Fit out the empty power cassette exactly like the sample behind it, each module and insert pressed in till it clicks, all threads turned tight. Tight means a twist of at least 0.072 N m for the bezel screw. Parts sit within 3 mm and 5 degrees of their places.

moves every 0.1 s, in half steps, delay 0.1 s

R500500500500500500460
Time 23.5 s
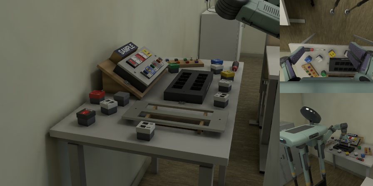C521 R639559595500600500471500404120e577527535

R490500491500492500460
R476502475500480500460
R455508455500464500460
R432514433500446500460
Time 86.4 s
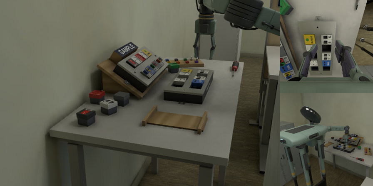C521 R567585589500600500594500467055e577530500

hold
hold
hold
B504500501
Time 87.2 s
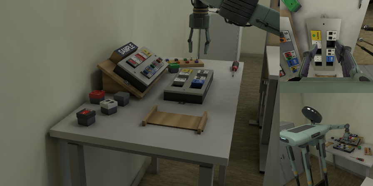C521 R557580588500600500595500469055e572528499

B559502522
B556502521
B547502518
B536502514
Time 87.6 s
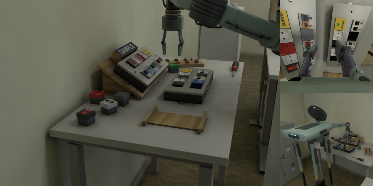C521 R528581584500600500597500475055e549528496

B520501508
hold
hold
hold
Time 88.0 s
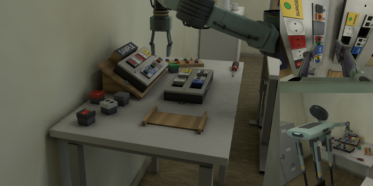C521 R519581582500600500597500477055e539528494

hold
R498502501
hold
hold
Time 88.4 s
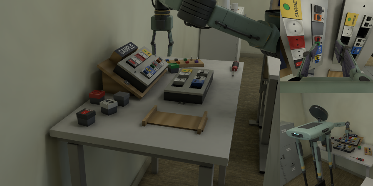C521 R520581582500600500597500476055e540528495

hold
R485480489500502500505
R467460476
R439456454501504502500
R414462438499508504500
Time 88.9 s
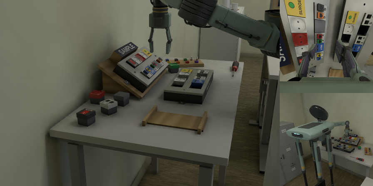C521 R517577580500600500597500476060e541527494

R398474425501508504500
R393484420501508502500
R393496420499510502500
R391504421499510504500
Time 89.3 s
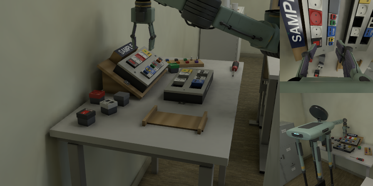C521 R497571565498600501595502470060e542528488

R393516422502508506500
R396528424502508506500
R399544427499508504500
R404560432499508504500
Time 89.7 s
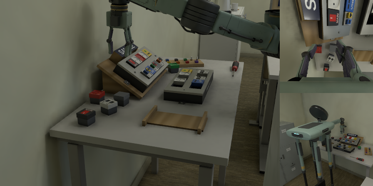C521 R474573549496600502593504464060e541533487

R417580443499508504500
R439594456499506504500
R462588475
R483566490
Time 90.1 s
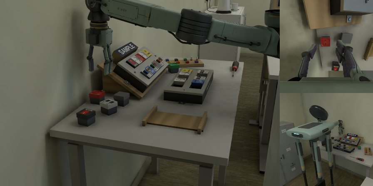C521 R457589536495600502591505459060e537542490

R495540497
R498520501
hold
R501504502
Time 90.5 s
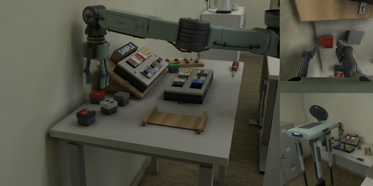C521 R455598534494600502591506459060e537547489

hold
hold
hold
R500518500500496500500
R500536500500492500500
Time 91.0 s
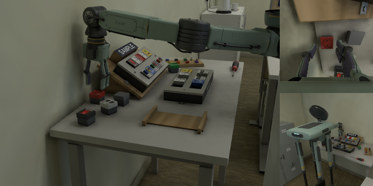C521 R455599535494600502591506459060e537547489

R499540498500492500500
R500528500501494502473
R502514499
R502504499502502499500
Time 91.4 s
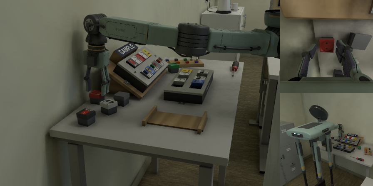C521 R455606535493600502593507463059e537550488

hold
hold
hold
hold
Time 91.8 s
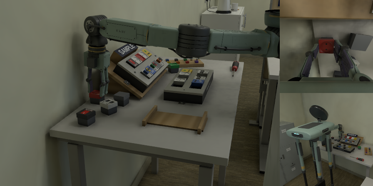C521 R455606534494600503593507463045e537551487

hold
R500474500
R500446500
R502418501
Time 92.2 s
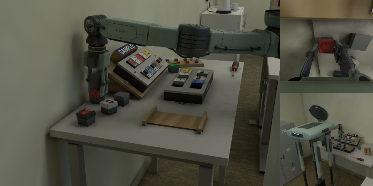C521 R455605534494600503593507463044e537550487

R507402502
R521386509
R537378517498500499500
R559388528498498499500
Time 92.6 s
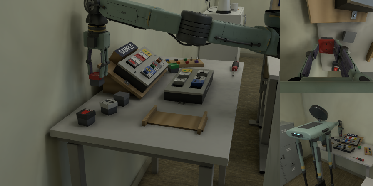C521 R457585535494600503593507463044e538540489

R577408536
R598434545499498496500
R614458551
R621486553
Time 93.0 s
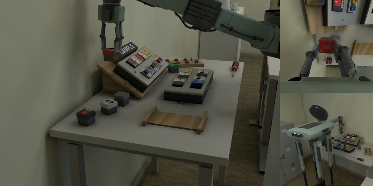C521 R473565542494600501593506464044e543529486

R621504553500498494500
R624522555
R620534556500498494500
R617542552
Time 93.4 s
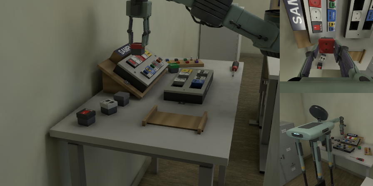C521 R498564554495600501593505465044e548526480

R612550551501498496500
R610558550500498494500
R606564549
R600570544
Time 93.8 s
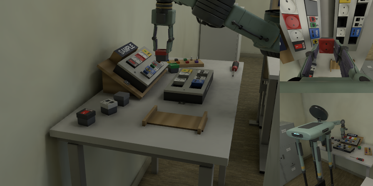C521 R522574565497600500594503466044e548526479

R584568536e478528518
R559556528501498496500e470548518
R536544518e476542512
R517530508e487524507
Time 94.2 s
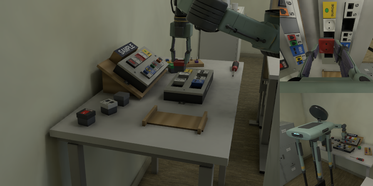C521 R540588573499600500594501466044e544531482

R507518504
R502510501
R500508500
hold
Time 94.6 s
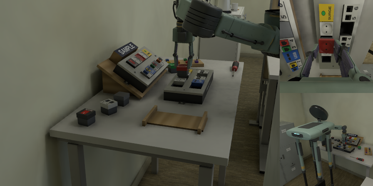C521 R542592574500600500594500467044e542534483

hold
hold
R500512500
R501526502
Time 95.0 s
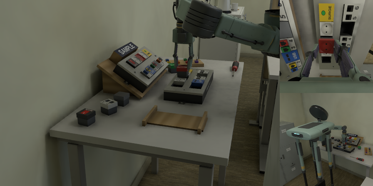C521 R542593574500600500594500467044e542535483

R501536502
R500538500
R500538500
R502538499
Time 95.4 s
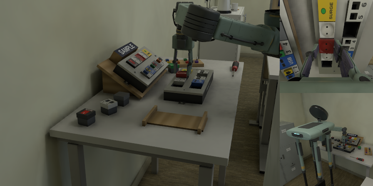C521 R542600574499600500594501467044e541537483

R504534499
R501532498
R502526499
R500524500
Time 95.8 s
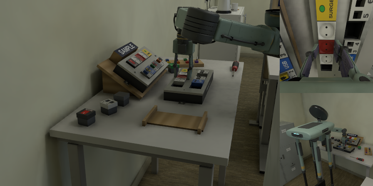C521 R542604574498600501594502467044e541539483

hold
hold
R500510500
R500498500
R500494500
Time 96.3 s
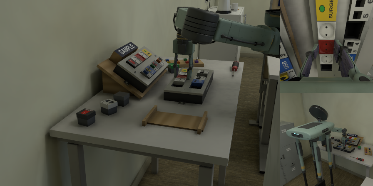C521 R542604574499600500594501467044e541539483

hold
hold
R500496500499500498510
R500498500
hold
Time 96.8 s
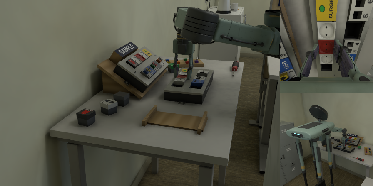C521 R542604574499600501594501467046e541539483

R500504500
hold
hold
hold
